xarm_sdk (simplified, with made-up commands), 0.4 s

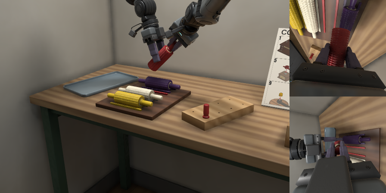R 265 134 209, 40 66 -63, 6 -71 -70, 16. L 256 189 155, -9 -37 -92, 100 -2 -9, 46. Base. Camera -809 -456 459, 77 53 -35, 55 -83 -3
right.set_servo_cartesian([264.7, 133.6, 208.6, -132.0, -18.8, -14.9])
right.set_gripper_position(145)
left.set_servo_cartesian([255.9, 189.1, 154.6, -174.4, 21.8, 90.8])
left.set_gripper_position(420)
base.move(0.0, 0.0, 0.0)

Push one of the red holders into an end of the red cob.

right.set_servo_cartesian([263.3, 134.9, 206.6, -132.1, -18.8, -14.8])
right.set_gripper_position(2)
left.set_servo_cartesian([257.6, 185.6, 158.5, -174.4, 22.8, 90.8])
left.set_gripper_position(330)
base.move(0.0, -0.1, 0.0)
